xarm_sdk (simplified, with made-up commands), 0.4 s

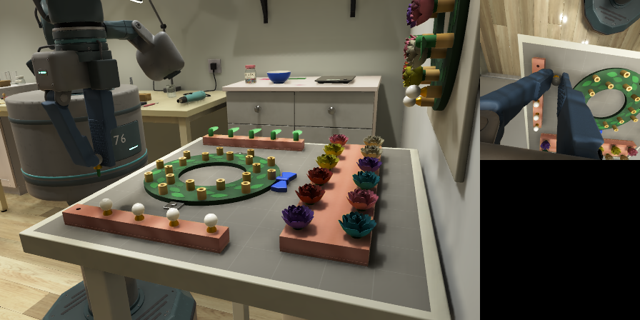R 505 -310 876, 0 -1 -100, -2 100 -1, 14. Camera 942 -617 1024, -52 80 -31, 84 53 -5
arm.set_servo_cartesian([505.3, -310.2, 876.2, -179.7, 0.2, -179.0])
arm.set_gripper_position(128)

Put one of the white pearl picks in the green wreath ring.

arm.set_servo_cartesian([497.4, -229.6, 871.5, -180.0, 0.2, -176.5])
arm.set_gripper_position(83)
